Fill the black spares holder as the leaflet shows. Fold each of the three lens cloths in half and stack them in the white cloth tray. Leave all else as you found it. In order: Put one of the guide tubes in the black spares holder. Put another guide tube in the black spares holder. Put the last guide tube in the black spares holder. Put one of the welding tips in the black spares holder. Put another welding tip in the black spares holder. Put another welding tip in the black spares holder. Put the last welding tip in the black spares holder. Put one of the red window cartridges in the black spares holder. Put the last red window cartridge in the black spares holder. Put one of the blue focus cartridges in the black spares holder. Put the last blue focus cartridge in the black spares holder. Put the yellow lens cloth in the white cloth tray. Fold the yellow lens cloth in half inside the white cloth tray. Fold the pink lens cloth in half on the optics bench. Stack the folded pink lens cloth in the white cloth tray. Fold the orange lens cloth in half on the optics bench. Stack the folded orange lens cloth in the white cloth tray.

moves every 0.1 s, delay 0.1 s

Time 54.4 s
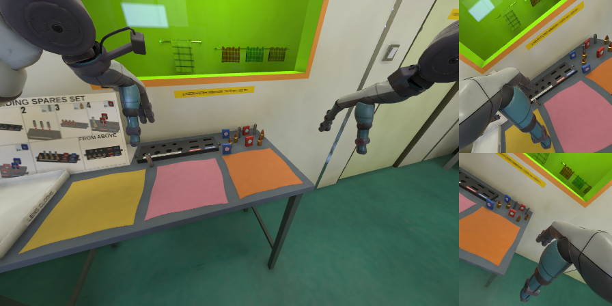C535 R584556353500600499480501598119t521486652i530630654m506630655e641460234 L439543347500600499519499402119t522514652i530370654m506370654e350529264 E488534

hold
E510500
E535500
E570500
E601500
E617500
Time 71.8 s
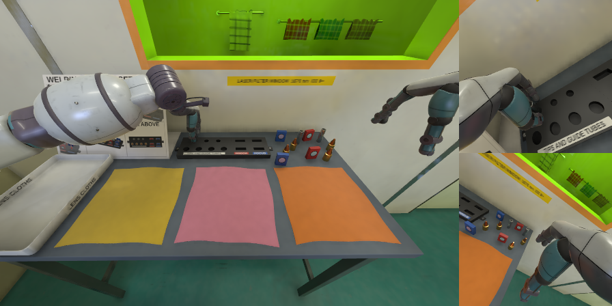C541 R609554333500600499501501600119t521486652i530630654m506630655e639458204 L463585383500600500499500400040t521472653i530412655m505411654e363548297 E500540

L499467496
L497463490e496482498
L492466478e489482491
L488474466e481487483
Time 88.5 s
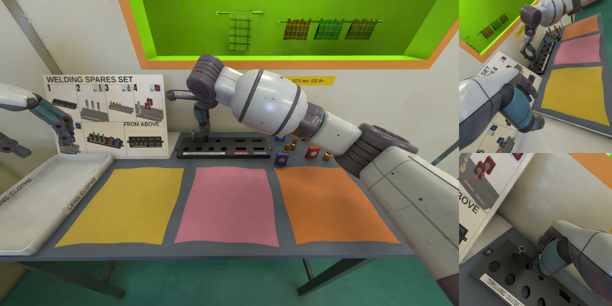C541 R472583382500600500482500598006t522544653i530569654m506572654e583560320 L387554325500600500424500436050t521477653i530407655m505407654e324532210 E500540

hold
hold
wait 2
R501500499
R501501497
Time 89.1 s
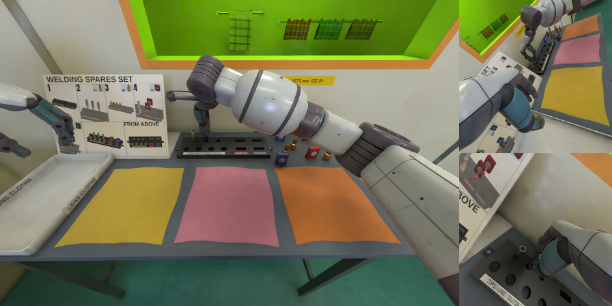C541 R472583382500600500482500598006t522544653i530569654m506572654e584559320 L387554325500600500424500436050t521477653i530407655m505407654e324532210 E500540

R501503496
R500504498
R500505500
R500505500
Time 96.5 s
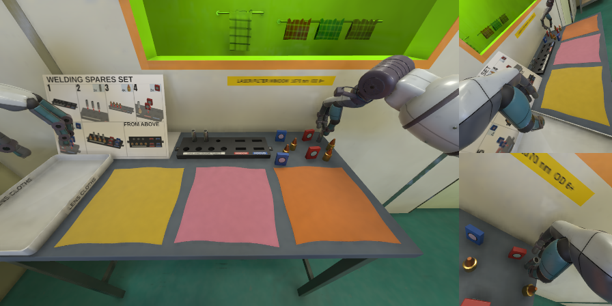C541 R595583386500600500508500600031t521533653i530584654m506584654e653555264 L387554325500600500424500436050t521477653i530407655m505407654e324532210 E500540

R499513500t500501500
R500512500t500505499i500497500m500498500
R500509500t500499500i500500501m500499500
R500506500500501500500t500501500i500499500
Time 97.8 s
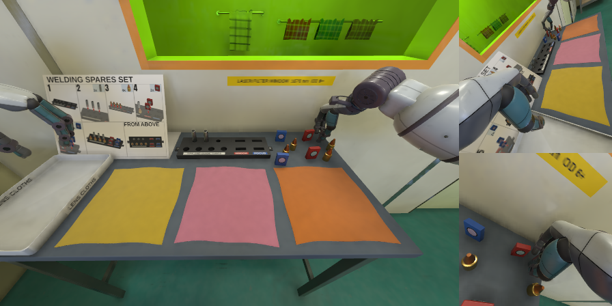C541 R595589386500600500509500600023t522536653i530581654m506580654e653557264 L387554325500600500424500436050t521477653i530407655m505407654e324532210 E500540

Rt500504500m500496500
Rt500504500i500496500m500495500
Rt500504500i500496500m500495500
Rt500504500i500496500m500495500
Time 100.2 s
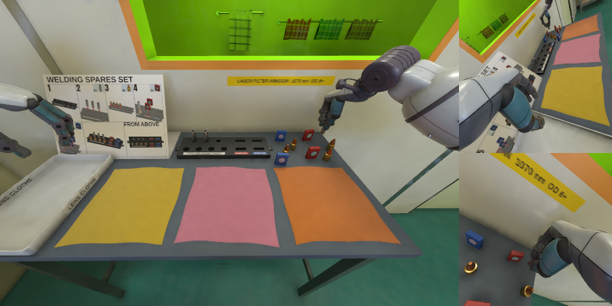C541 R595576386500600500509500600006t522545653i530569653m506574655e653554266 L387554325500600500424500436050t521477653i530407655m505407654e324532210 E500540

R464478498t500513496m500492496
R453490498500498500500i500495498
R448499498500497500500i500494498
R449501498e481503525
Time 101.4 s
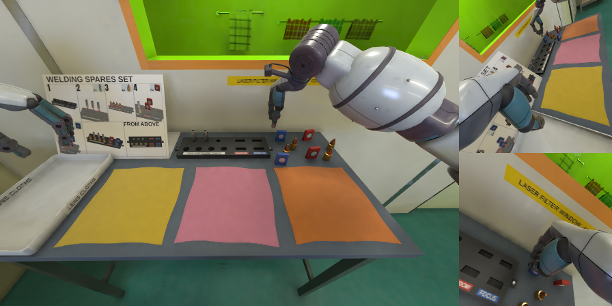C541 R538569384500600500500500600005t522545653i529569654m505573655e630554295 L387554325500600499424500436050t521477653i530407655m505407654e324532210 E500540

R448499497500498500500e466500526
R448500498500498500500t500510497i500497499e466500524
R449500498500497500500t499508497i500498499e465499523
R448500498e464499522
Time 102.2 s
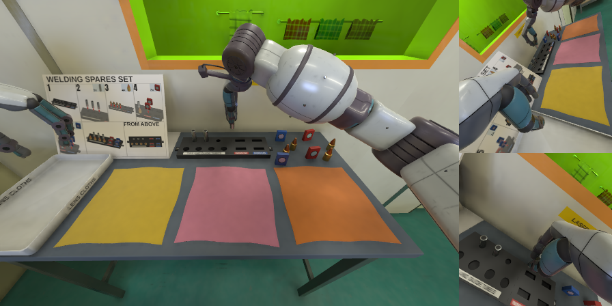C541 R497569382500600499495501600006t522545653i530569654m505573655e601553314 L387554325500600499424500436050t521477653i530407655m505407654e324533211 E500540

R467517498
R481525499t499510497i500498499m501492496
R493527500500500500500t499511497
R498524500
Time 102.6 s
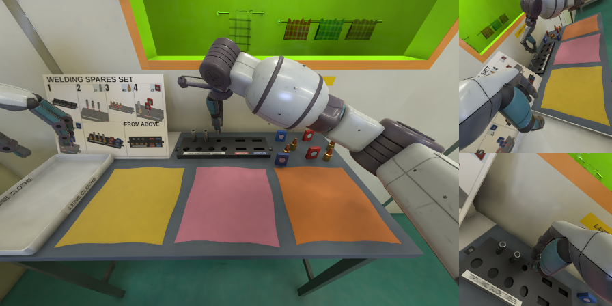C541 R485576382500600500494500600006t522545653i530569654m506573655e591556318 L387554325500600500424500436050t521477653i530407655m505407654e324532211 E500540

R500517500
R500512499i499497499m501491496
R500505500t499511497
hold
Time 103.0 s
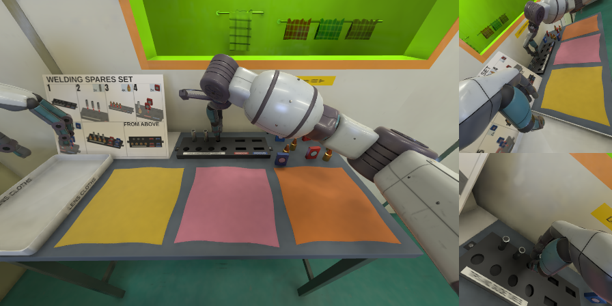C541 R484583381500600500494500600006t522545653i530569654m506573655e591560317 L387554325500600500424500436050t521477653i530407655m505407654e324532210 E500540

Rt500512496i500497499
hold
hold
R500500500
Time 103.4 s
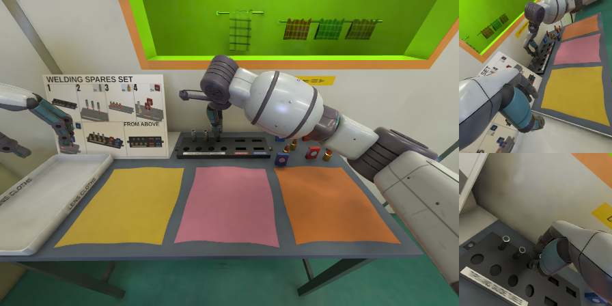C541 R484583382500600500494500600005t522545653i530569654m506573655e591561317 L387554325500600500424500436050t521477653i530407655m505407654e324532210 E500540

R501501500
R501503499
R500504499
R500504500
R500504501e501498500
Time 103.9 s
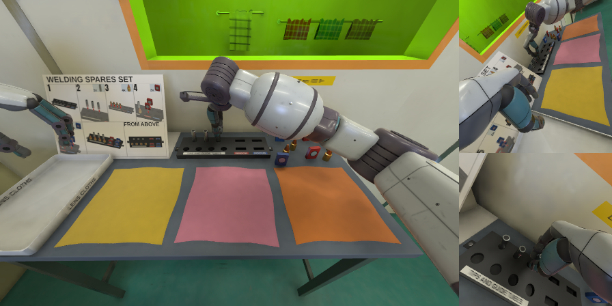C541 R485584381500600500494500600005t522545653i530569654m506573655e591561317 L387554325500600500424500436050t521477653i530407655m505407654e324532210 E500540

R500504500
R500504500
R500505500
R500505500m500490495
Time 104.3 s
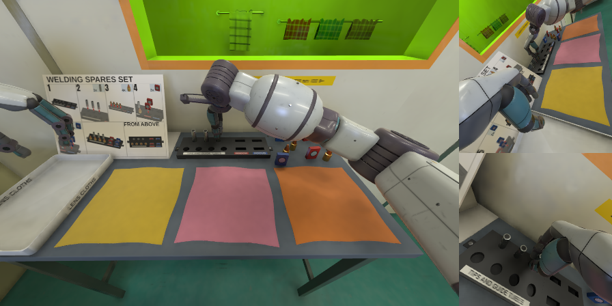C541 R484586381500600500494500600005t522545653i530569654m506573655e592562317 L387554325500600500424500436050t521477653i530407655m505407654e324532210 E500540

R500504500
R500504500
R501504500
R500504499
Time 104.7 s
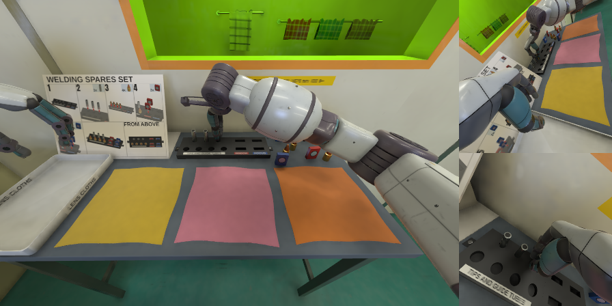C541 R484587382500600500494500600005t522545653i530569654m505573654e592562317 L387554325500600500424500436050t521477653i530407655m505407654e324532210 E500540

R500503500
R500503500
R500500500
hold
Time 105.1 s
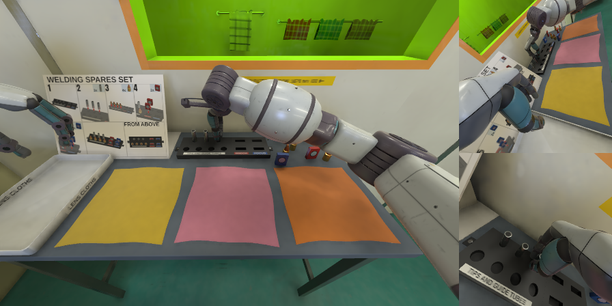C541 R484588382500600500494500600005t522545653i530569654m505573654e592563317 L387554325500600500424500436050t521477653i530407655m505407654e324532211 E500540

hold
hold
Rt498512496
hold
Rt499509497i500498499m501493497
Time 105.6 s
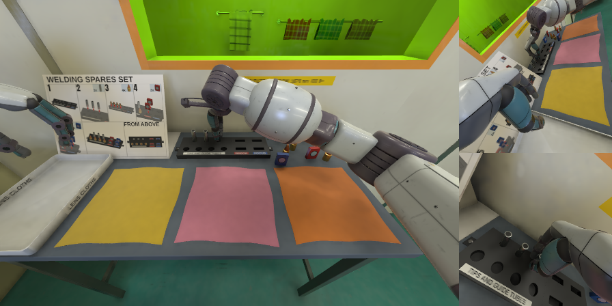C541 R484588381500600500494500600005t522545653i530569654m505573654e592563316 L387554325500600500424500436050t521477653i530407655m505407654e324532210 E500540

Rt500502499i500499500m500498499
Rt500499500i500501500m500501500
hold
Ri500501500m500501500
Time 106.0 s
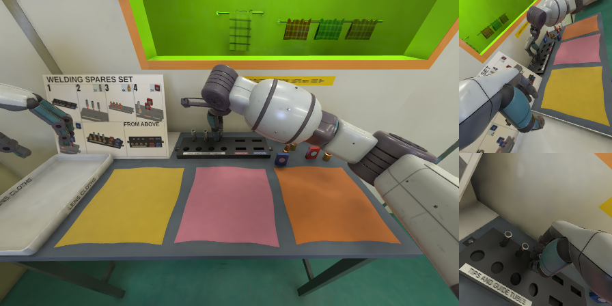C541 R484588381500600500494500600007t522544653i530569654m505574654e592563316 L387554325500600500424500436050t521477653i530407655m505407654e324532210 E500540

Rt500499500i500502500m500501500
Rt500497500i500504500m500503500
Rt500491500i500510501m501507500
Rt499490500i500511501m501508500
Rt499493500i500507501m501505500
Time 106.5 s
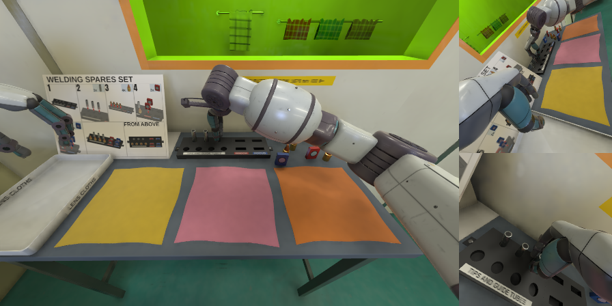C541 R484588381500600500494500600015t522540653i530574654m505578654e592563316 L387554325500600500424500436050t521477653i530407655m505407654e324532210 E500540

Ri500503500m500501500
hold
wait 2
R500496500t500499500i500502500m500502500
R500492500
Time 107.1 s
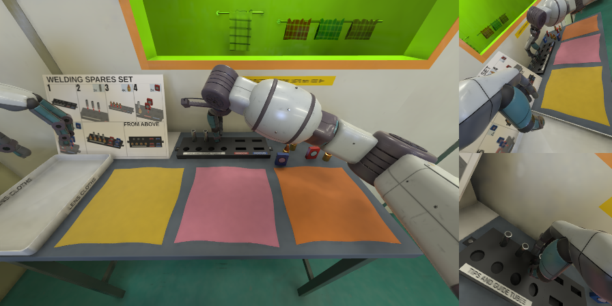C541 R484588381500600500494500600028t521533653i530582654m505582654e592563316 L387554325500600500424500436050t521477653i530407655m505407654e324532210 E500540

R500484500
R501479500
R501471500
R505467499
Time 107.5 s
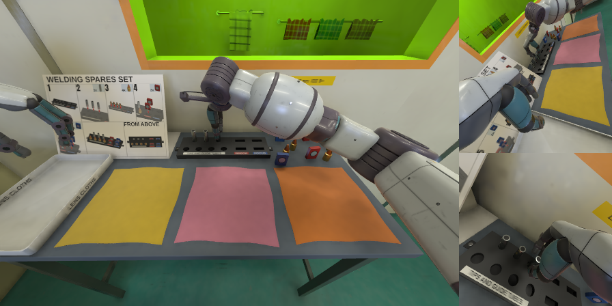C541 R485582381500600500494500600031t521533653i530584654m505584654e591560317 L387554325500600500424500436050t521477653i530407655m505407654e324532210 E500540

R518470494500497500500e516483497
R534478490500495500500e534489488
R548488487500493500500e546496480
R553495486500493500500e550502474
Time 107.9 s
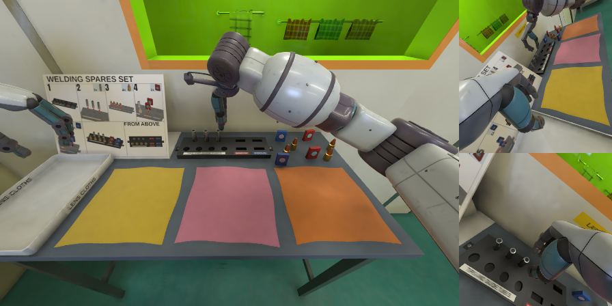C541 R491571379500600500491500600031t521533653i530584654m505584654e598555316 L387554325501600500424500436050t521477653i530407655m505407654e324532210 E500540

R555500486499493500500e552504470
R554500486499493500500e550503468
R554502485499493500500e549503465
R554501485499493500500e547501463
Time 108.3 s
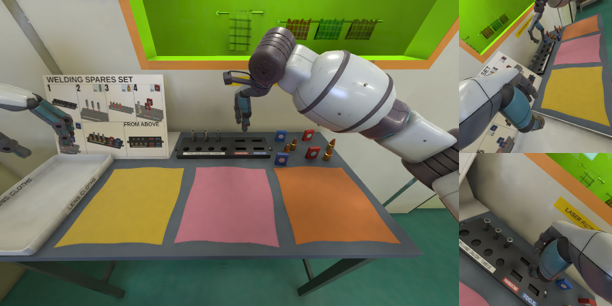C541 R515570373500600501480499598031t521532653i530584654m505584654e622556301 L387554325501600500424500436050t521477653i530407655m505407654e324532210 E500540

R555500485500493500500e545500460
R554500485500493499500e544498458
R553500486499493500500
R549504487499493500500
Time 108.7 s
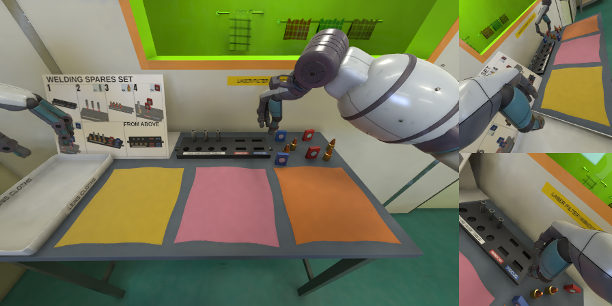C541 R537570367501600501470499595031t521532653i530584654m505584654e640555284 L387554325501600500424500436050t521477653i530407655m505407654e324532210 E500540

R539513490
R526522493
R513526497
R504525499
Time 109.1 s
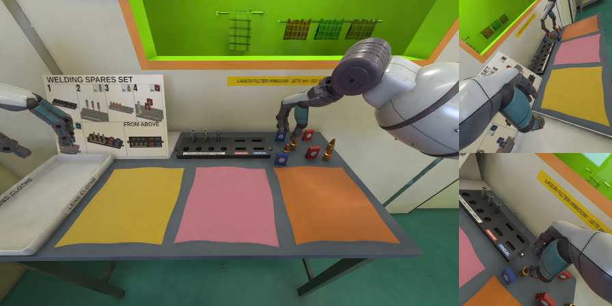C541 R550574363500600501465499594031t521532653i530584654m505584654e647557274 L387554325501600500424500436050t521477653i530407655m505407654e323532211 E500540

R500519500
R500512500
R500506500
hold
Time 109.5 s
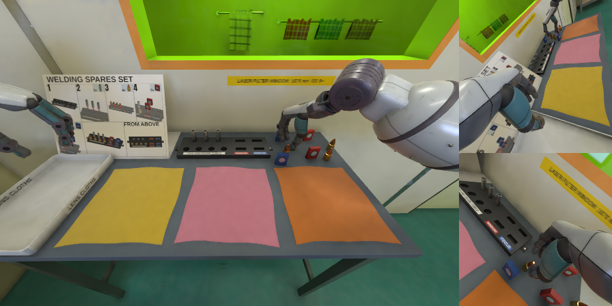C541 R551582362500600500465500594031t521532653i530584654m505584654e649559271 L387554325500600500424500436050t521477653i530407655m505407654e324532210 E500540

hold
hold
R500502500e500498500
R500504500t500504500i500498500m500499500e501497499
R500507500t500501500i500499500
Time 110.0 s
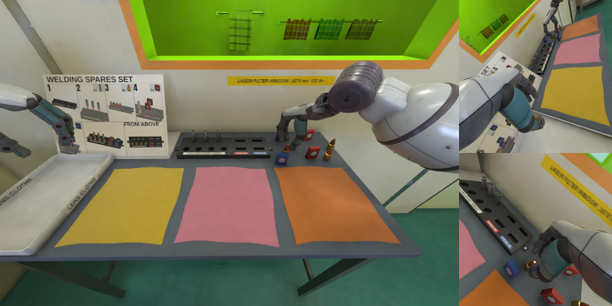C541 R551583362500600500465500594031t521532653i530584654m505584654e649560270 L387554325500600500424500436050t521477653i530407655m505407654e324532210 E500540

R500510500t500502500
R500511500t500499500m500499500
R500511501
R500508500
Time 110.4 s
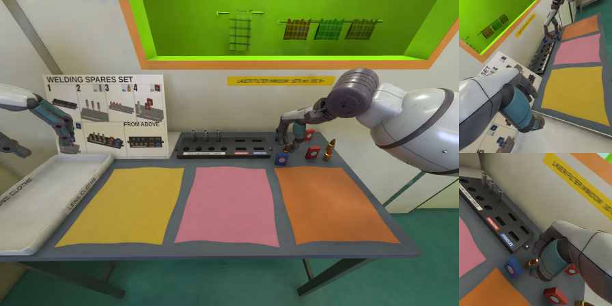C541 R551587362500600500465500594028t521534653i530583654m505583654e649560270 L387554325500600500424500436050t521477653i530407655m505407654e324532210 E500540

R500506500499500500500
hold
hold
hold
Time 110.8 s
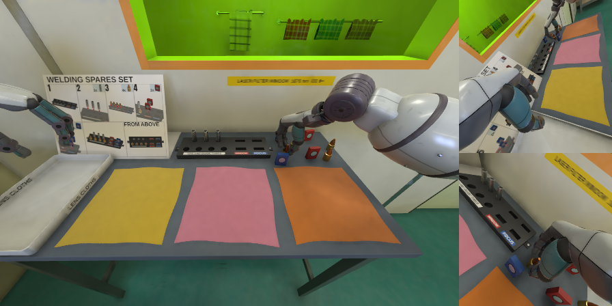C541 R551589362500600499465501594028t521534653i530583654m505583654e649561269 L387554325500600500424500436050t521477653i530407655m505407654e324532210 E500540

Rt500501500i500499500m500498500
Rt500504500i500496500m500495500
hold
Rt500504500i500496500m500495500
Rt500504500i500496500m500495500
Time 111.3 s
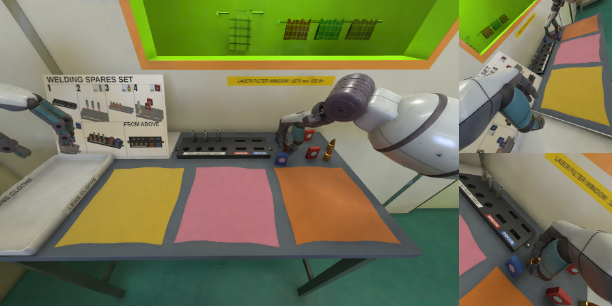C541 R551589362500600499465501594021t521537653i530579654m505578654e649561269 L387554325500600500424500436050t521477653i530407655m505407654e324532210 E500540

Ri500496500m500495500
Rt500504500i500495500m500495500
Rt500504500i500495500m500495500
Rt500504500i500495500m500495500
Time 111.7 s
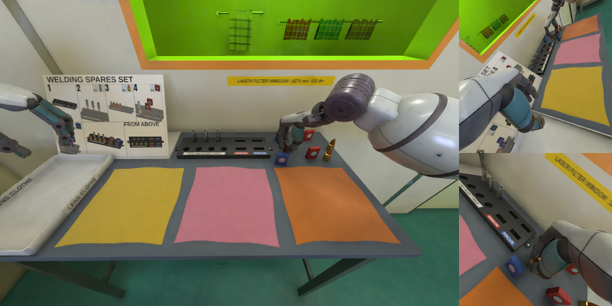C541 R551589362500600499465501594011t522541653i530574655m505572655e649561269 L387554325500600500424500436050t521477653i530407655m505407654e324532210 E500540

Rt500499500i500495500m500499500
Ri500495500
R500501500t500504499i500499499m501497499
Rt500511497i499497498m501496498
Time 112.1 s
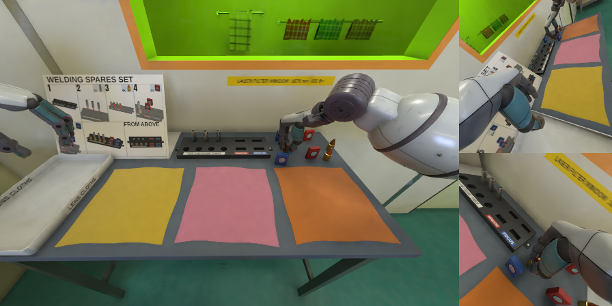C541 R551589362500600499465501594009t522540653i530569655m505571655e649561269 L387554325500600500424500436050t521477653i530407655m505407654e324532210 E500540

Rt501513497i499496498m500495498
hold
hold
Rt500509497i500494498m501494497
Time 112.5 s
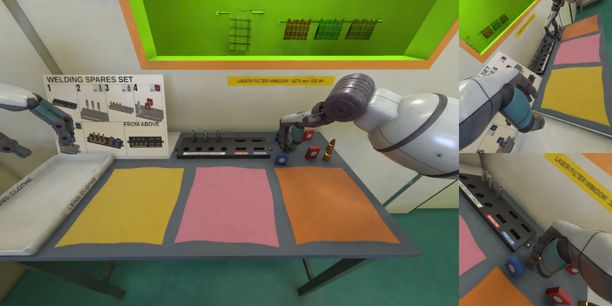C541 R551589363500600500465500594007t522543653i530570655m505571655e649561269 L387554325500600500424500436050t521477653i530407655m505407654e324532210 E500540

hold
hold
R500497500
R500492500
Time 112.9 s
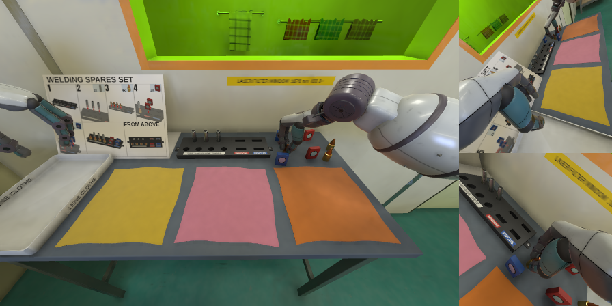C541 R551589363500600500465500594007t522543653i530570654m505571655e649561269 L387554325500600500424500436050t521477653i530407655m505407654e324532210 E500540

R500485500
R500479500
R499471500t500510498
R496467500t500511497i500493497m501493497
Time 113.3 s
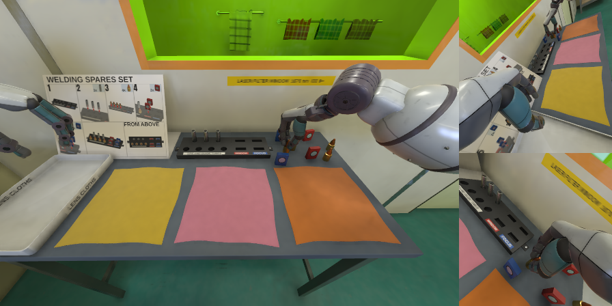C541 R551583363500600500465500594007t522543653i530570654m506571655e649560270 L387554325500600500424500436050t521477653i530407655m505407654e324532210 E500540

R483470501500501500500t501513496i500492497e489488520
R469476502500502500500m501492497
R455487502500503500500
R449495503500504500500m500492496
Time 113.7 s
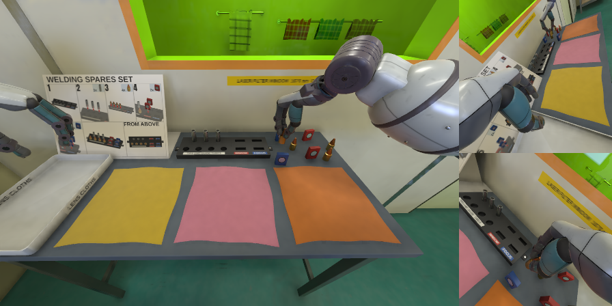C541 R543571363500600500467500594006t522544653i531569654m506571656e645556278 L387553325500600499424500436050t521477653i530407655m505407654e324532211 E500540

R446500503500505499500
R447499503500506500500
R447499502500505500500e460499536
R447500502500505500500e458498534
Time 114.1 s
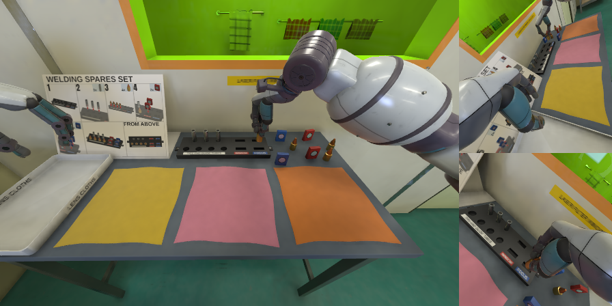C541 R519571364500600499475501597005t522544653i531569654m505571655e626557297 L387554325500600499424500436050t521477653i530407655m505407654e324532211 E500540

R447499502501505500500e456497533
R446500502501505500500e453499532
R447500503501505500500e453498529
R447499503500505500500e450497527
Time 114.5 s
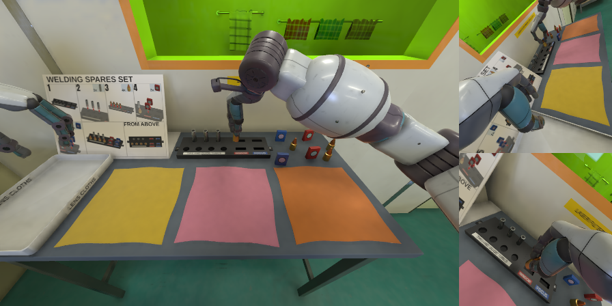C541 R500571365500600499481501598005t522544653i531569654m505571655e612556307 L387554325500600499424500436050t521477653i530407655m505407654e324532211 E500540

R447500502500505500500e449495525
R447500502501506500500
R447500503501506500500
R447500503501505500500
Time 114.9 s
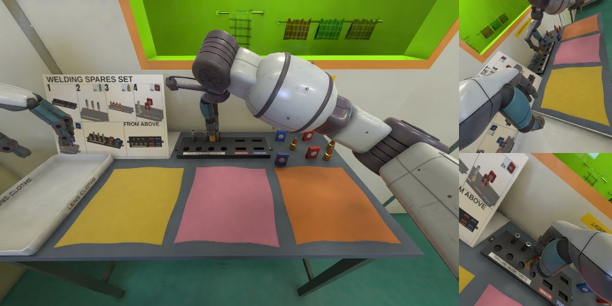C541 R479571367500600500489500599005t522544653i531569654m505571655e592555318 L387554325500600499424500436050t521477653i530407655m505407654e324532211 E500540

R449501502500504500500e450494514
R452502501e455491511
R461509502501501500500e471486507
R472517501e482489504
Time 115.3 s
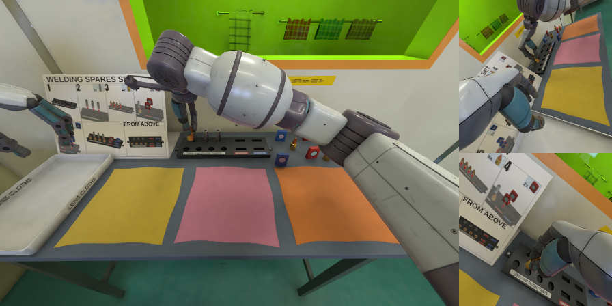C541 R459572368500600499494501600005t522544653i531569654m505571655e572553324 L387554325500600499424500436050t521477653i530407655m505407654e324532211 E500540

R485522501e493499501
R495522500e499509499
R500518501e504511498
R501512500e503507499
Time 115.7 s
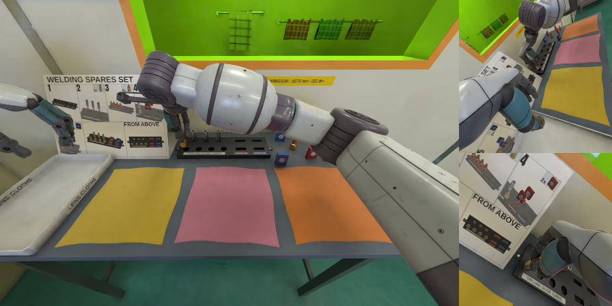C541 R453581368501600500494500600005t522544653i531569654m505571655e566552325 L387554325500600500424500436050t521477653i530407655m505407654e324532210 E500540

hold
hold
R500499500
R500500500
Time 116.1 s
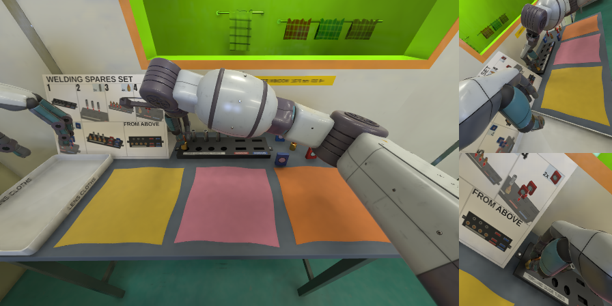C541 R453582368500600500494500600005t522544653i531569654m505571655e567553325 L387554325500600500424500436050t521477653i530407655m505407654e324532210 E500540

hold
Rt500511497m501491496
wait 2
R500500500501500499500
R500500500502501498500
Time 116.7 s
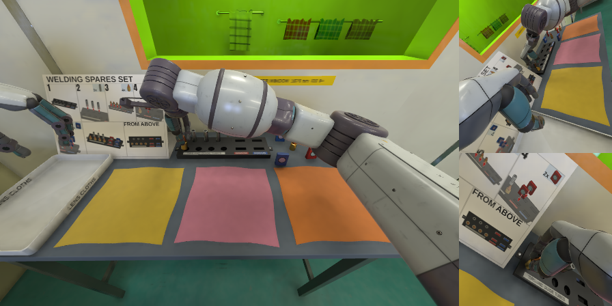C541 R453583368500600500494500600005t522544653i531569654m505570655e567553325 L387554325500600500424500436050t521477653i530407655m505407654e324532210 E500540

R499500499504500496500
R499500499505500495500
R499501499505500495500
R500501499504500495500
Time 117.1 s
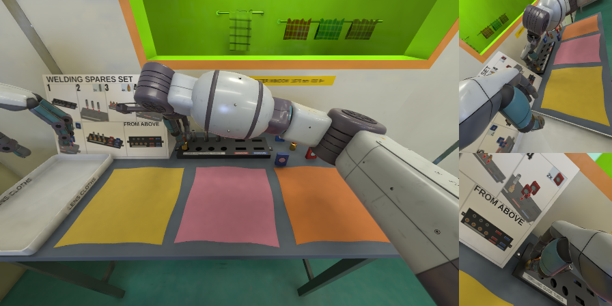C541 R453583368507600506494494600005t522544653i531569654m505570655e565551325 L387554325500600500424500436050t521477653i530407655m505407654e324532210 E500540

R500500499503500496500
R499500499
R499500500
hold
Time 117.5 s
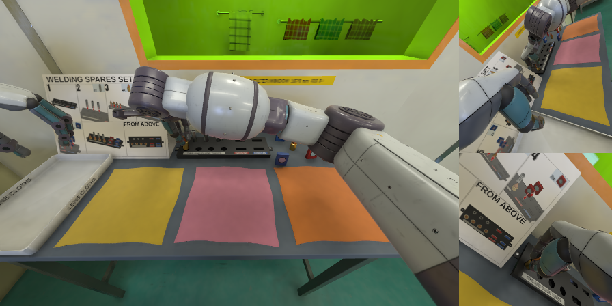C541 R453583368510599509494492599005t522544653i531569654m505570655e564550326 L387554325500600500424500436050t521477653i530407655m505407654e324532210 E500540

hold
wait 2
R500500499
R501502499
R501504500
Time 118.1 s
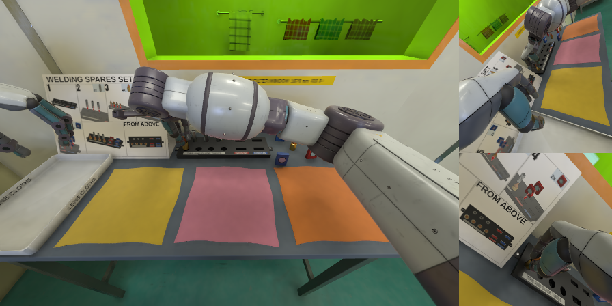C541 R453583368510599509494492599005t522544653i531569654m505570655e564550326 L387554325500600500424500436050t521477653i530407655m505407654e324532210 E500540

R500505500
R499504500
R500504500
R500504500
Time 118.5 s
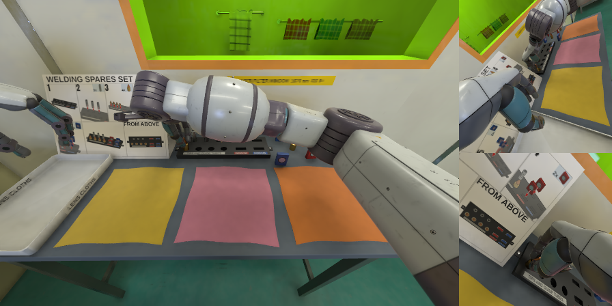C541 R453585368510599509494492599005t522544653i531569654m505570655e564551325 L387554325500600500424500436050t521477653i530407655m505407654e324532210 E500540

R500505500
R500505500
R500505500
R500505500
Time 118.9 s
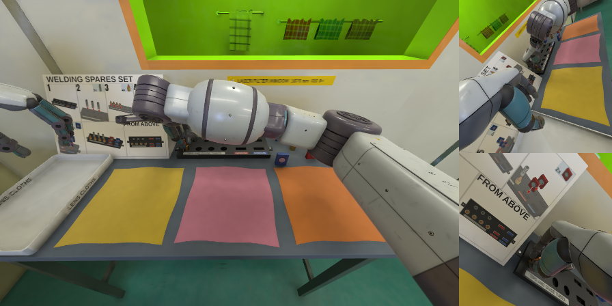C541 R454587368510599509494492599005t522544653i531569654m505570655e564553325 L387554325500600500424500436050t521477653i530407655m505407654e324532210 E500540

Re501498500
R500500500
Ri499494498m501491495e500502500
hold
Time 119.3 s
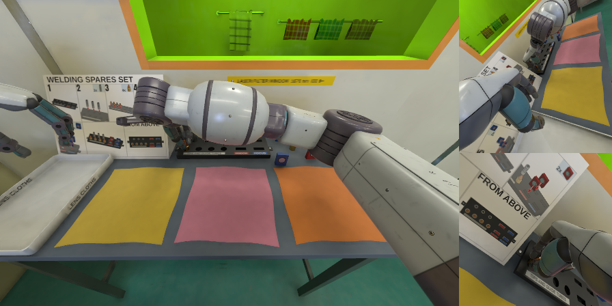C541 R453588368510599509494492599005t522544653i531569654m505570655e564552325 L387554325500600500424500436050t521477653i530407655m505407654e324532211 E500540

hold
hold
hold
hold
Rt500505499i500497499m501496498
